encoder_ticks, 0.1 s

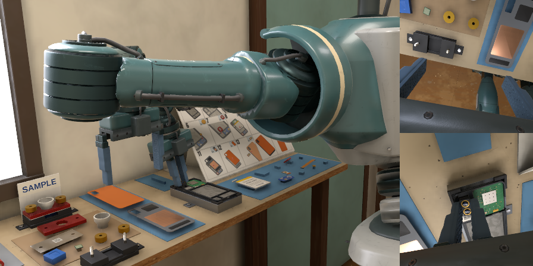R joints 85 -15 -101 50 -86 91 -113, 460 98 44, -11 -17 -98, -1 -98 17, 13. L joints 127 79 -122 129 -83 89 -132, 335 322 154, 0 0 -100, 0 -100 0, 110. Torso joints 354. Base. Camera -340 779 415, 71 -67 -23, -69 -72 -4
3020,1872,900,2617,1074,3087,757,13,3490,2948,658,3511,1109,3060,541,110,354,0,0,2048

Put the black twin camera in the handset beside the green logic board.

3017,1869,898,2609,1073,3086,753,12,3490,2948,657,3511,1109,3060,541,110,354,0,0,2048
